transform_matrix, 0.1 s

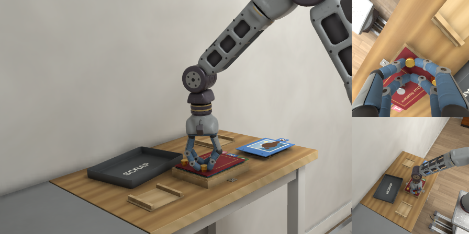R 763 145 56, 0 0 -100, 75 66 0, 15, tips 18 -15 147, 18 16 146, -18 5 143, -18 -6 143. Base. Camera -68 998 492, 72 -65 -24, -68 -73 -6
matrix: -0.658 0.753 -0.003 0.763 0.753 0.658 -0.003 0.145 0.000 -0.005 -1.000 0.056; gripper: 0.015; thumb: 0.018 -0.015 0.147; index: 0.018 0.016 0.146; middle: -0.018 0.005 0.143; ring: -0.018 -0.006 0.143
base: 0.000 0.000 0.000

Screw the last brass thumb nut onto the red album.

matrix: -0.159 0.987 -0.004 0.756 0.987 0.159 -0.001 0.141 0.000 -0.005 -1.000 0.056; gripper: 0.000; thumb: 0.018 0.001 0.140; index: 0.018 -0.004 0.137; middle: -0.018 -0.005 0.138; ring: -0.018 0.004 0.138
